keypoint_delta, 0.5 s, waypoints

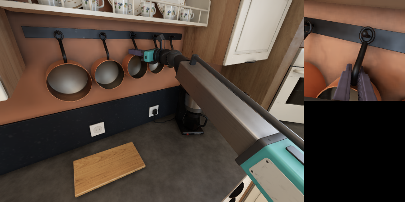R -104 110 806, -80 0 60, 60 -5 80, 13. Camera 665, 2 46 89, 100 -5 0

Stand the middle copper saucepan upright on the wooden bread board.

R548505422505505506489508485
